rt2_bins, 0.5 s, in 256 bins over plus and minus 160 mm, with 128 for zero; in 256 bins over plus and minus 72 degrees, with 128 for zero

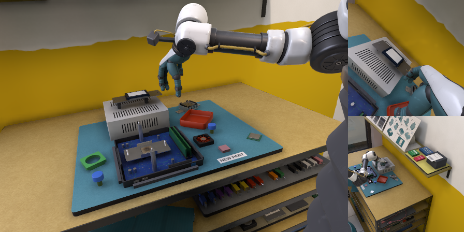R 438 -512 143, 1 0 -100, 72 -69 1, 69, tips 15 5 124, 24 88 126, 6 89 126, -10 40 66, -21 40 59. Base. Camera 233 118 356, 28 -86 -42, -96 -27 -7

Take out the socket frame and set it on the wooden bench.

0 139 219 111 128 128 117 73 128 128 128 128 128 128 128 128 128 128 128 128 128 128 128 128 128 128
